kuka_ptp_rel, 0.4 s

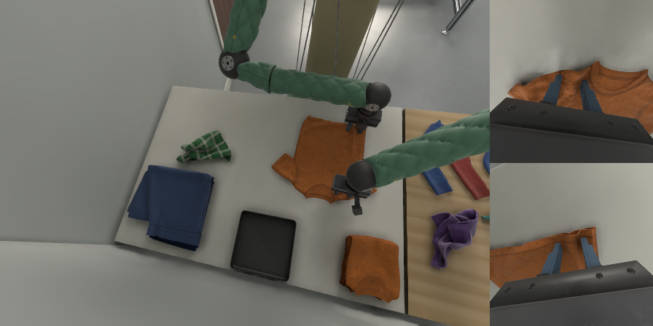R joints 40 21 -80 108 43 -94 85, 522 90 14, 0 0 -100, 8 100 0, 36. L joints 80 23 -118 83 83 -57 -121, 790 65 14, 0 0 -100, -9 -100 0, 36. Torso joints 859. Base. Camera 1038 -136 881, -32 -19 -93, -21 97 -13

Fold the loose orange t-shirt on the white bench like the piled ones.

R: PTP_REL {A1 -0.12, A2 0.60, A3 0.12, A4 0.46, A5 0.00, A6 0.13, A7 -0.13}
R: GRIP(21.2)
L: PTP_REL {A1 -0.06, A2 -0.35, A3 0.08, A4 0.04, A5 -0.20, A6 -0.12, A7 0.46}
L: GRIP(22.0)
